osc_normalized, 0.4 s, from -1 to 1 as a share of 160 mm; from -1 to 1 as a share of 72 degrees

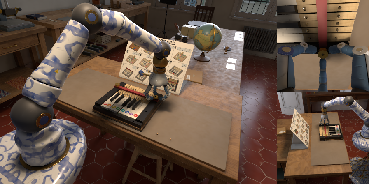R 533 -216 72, 0 0 -100, 86 -51 0, 32, tips 0 -24 132, 21 12 132, -21 12 133. Base. Camera -170 -461 585, 75 37 -55, 47 -88 5

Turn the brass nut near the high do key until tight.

[0.001, 0.003, -0.001, -0.003, -0.001, 0.693, 0.55, 0.000, 0.000, 0.000, 0.000, 0.000, 0.000, 0.000, 0.000, 0.000, 0.000, 0.000, 0.000]
